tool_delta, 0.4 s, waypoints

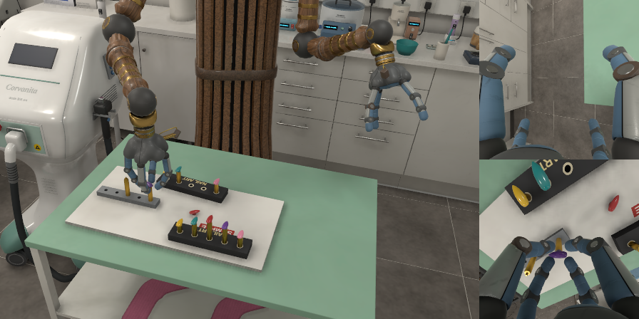R -246 834 1108, 0 100 0, -10 0 -99, 31, tips 0 -24 179, 27 2 180, 1 27 180, -25 -1 180. L 529 642 1231, 25 82 -52, -91 2 -40, 195, tips 0 110 179, 110 0 179, 0 -110 179, -110 0 179. Base. Camera 1721, 2 55 83, 100 -4 0

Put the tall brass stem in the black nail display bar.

R500498518500500500495t500501500i495498499m499496499r503501499 L499500499m500500500 B500500500
